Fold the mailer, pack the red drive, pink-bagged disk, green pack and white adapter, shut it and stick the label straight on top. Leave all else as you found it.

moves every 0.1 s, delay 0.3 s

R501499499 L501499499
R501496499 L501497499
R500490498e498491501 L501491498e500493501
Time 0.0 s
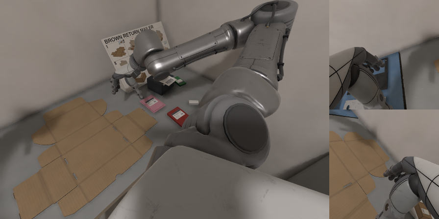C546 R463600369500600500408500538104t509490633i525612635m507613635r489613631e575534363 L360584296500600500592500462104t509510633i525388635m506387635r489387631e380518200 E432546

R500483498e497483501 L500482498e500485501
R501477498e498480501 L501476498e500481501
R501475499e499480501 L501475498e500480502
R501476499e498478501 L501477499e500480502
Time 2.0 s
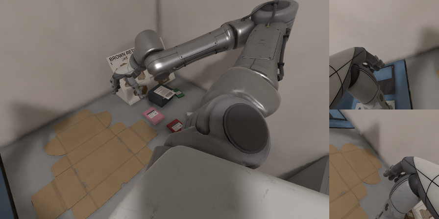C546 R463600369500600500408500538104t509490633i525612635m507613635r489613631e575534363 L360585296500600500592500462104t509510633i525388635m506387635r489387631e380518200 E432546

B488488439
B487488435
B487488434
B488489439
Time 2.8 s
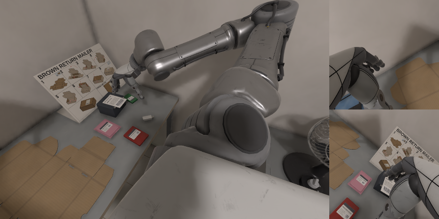C546 R463600368500600500408500538104t509490633i525612635m507613635r489613631e574534363 L360584296500600499592500462104t509510633i525388635m506387635r489387631e379518199 E432546

hold
hold
hold
R503499500
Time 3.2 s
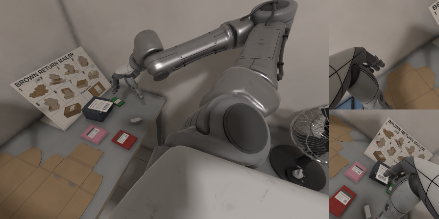C546 R462600368500600500408500538104t509490633i525612635m507613635r489613631e574534363 L359585296500600500592500462104t509510633i525388635m506387635r489387631e379518199 E432546

hold
hold
hold
hold
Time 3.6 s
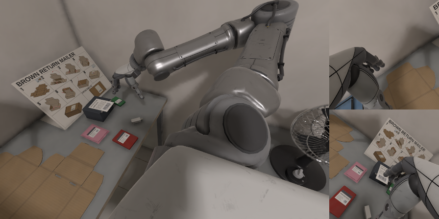C546 R463600369500600500408500538104t509490633i525612635m507613635r489613631e574534363 L360584296500600500592500462104t509510633i525388635m506387635r489387631e380518200 E432546

hold
E504500
E522500
E551501
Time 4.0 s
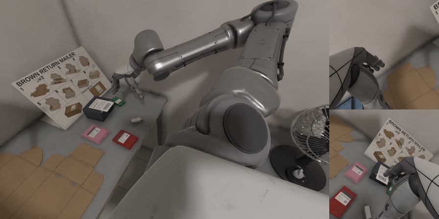C546 R463600369500600500408500538104t509490633i525612635m507613635r489613631e575534363 L360584296500600500592500462104t509510633i525388635m506387635r489387631e380518200 E432546

E585501
E614502
E635502
E645502
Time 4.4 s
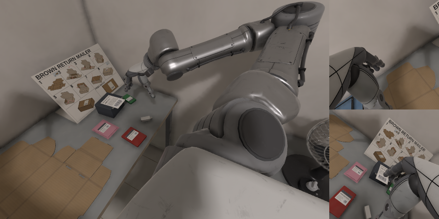C546 R488600373500600500416500554104t509490633i525612635m507613635r489613631e597534347 L374584320500600500584500446104t509510633i525388635m506387635r489387631e376518222 E443546

E643502
E630502
E605502
E572501
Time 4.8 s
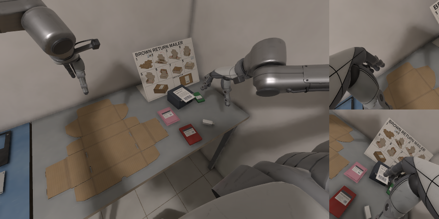C547 R572600354500600500462500592104t509490633i525612635m507613635r489613631e647534271 L448584376500600500538500408104t509510633i525388635m506387635r489387631e394518294 E477547

hold
hold
hold
hold
